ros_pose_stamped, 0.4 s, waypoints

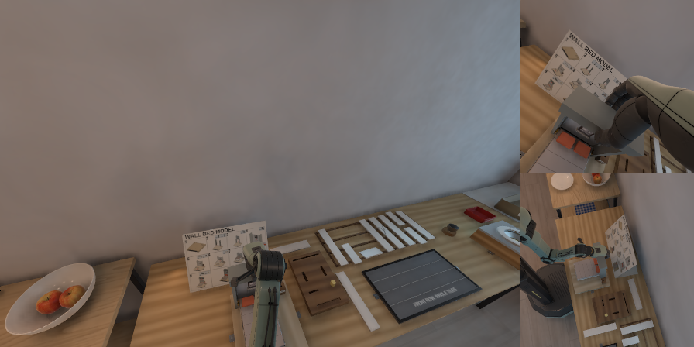R 445 -198 289, 1 1 -100, 98 -22 1, 50, tips 20 21 149, 28 90 150, 6 91 150, -16 90 146. Base. Head -30 33. Camera 108 -45 980, 73 -41 -55, -50 -87 0
pose: {position: {x: 0.4451, y: -0.1983, z: 0.2895}, orientation: {x: -0.780, y: -0.625, z: -0.008, w: 0.003}}
gripper: {position: 0.0503}
thumb: {thumb_x: 0.0196, thumb_y: 0.0210, thumb_z: 0.1487}
index: {index_x: 0.0276, index_y: 0.0903, index_z: 0.1499}
middle: {middle_x: 0.0056, middle_y: 0.0906, middle_z: 0.1497}
ring: {ring_x: -0.0162, ring_y: 0.0903, ring_z: 0.1456}
base: {forward: 0.0000, left: 0.0000, turn_left: 0.000}
head: {pan: -0.518, tilt: 0.578}

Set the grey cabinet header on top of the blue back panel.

pose: {position: {x: 0.4459, y: -0.1986, z: 0.2796}, orientation: {x: -0.778, y: -0.628, z: -0.010, w: 0.003}}
gripper: {position: 0.0365}
thumb: {thumb_x: 0.0199, thumb_y: 0.0465, thumb_z: 0.1435}
index: {index_x: 0.0273, index_y: 0.0766, index_z: 0.1472}
middle: {middle_x: 0.0051, middle_y: 0.0826, middle_z: 0.1483}
ring: {ring_x: -0.0159, ring_y: 0.0858, ring_z: 0.1448}
base: {forward: 0.0005, left: 0.0000, turn_left: -0.001}
